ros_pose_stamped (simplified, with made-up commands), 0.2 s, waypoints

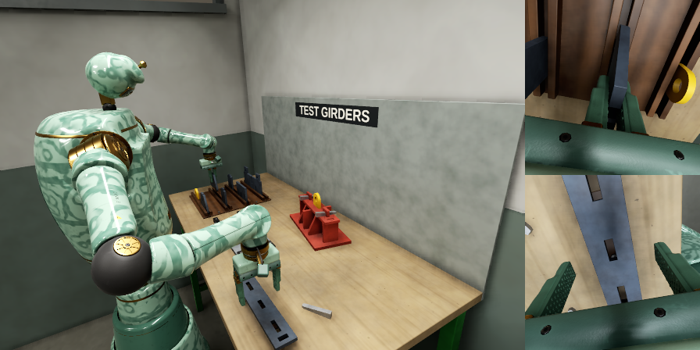R 364 -385 917, 0 0 -100, -99 -15 0, 90. L 362 486 948, 0 0 -100, -99 -15 0, 10. Base. Camera 238 -953 1440, 26 91 -32, 95 -30 -8
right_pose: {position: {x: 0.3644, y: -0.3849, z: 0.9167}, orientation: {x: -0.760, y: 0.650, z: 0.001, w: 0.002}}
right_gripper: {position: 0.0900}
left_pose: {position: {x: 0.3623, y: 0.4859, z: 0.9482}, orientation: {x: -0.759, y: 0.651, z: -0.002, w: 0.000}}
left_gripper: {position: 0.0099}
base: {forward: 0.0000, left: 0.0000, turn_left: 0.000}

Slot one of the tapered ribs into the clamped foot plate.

right_pose: {position: {x: 0.3642, y: -0.3852, z: 0.9164}, orientation: {x: -0.760, y: 0.650, z: 0.001, w: 0.003}}
left_pose: {position: {x: 0.3630, y: 0.4729, z: 0.9968}, orientation: {x: -0.773, y: 0.634, z: -0.002, w: 0.000}}
left_gripper: {position: 0.0005}
base: {forward: -0.0001, left: 0.0001, turn_left: 0.000}
